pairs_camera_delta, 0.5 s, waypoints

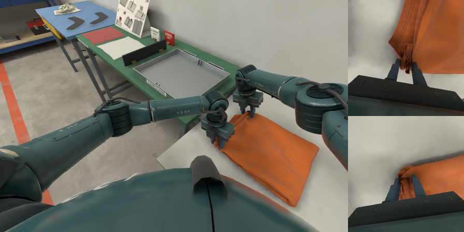R 350 -12 682, 34 71 62, 65 29 -70, 31. L 178 110 584, 23 73 65, 68 36 -64, 31. Base. Head 10 50. Camera 1336, 0 -64 -77

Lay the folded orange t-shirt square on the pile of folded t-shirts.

R: position x=+6 y=+4 z=-6 rotation rx=-0.1 ry=+0.3 rz=-0.2 grip=-24 | L: position x=+9 y=+6 z=-4 rotation rx=-1.9 ry=+1.6 rz=-1.2 grip=-24 | base forward=+0 left=+0 turn_left=+0.0
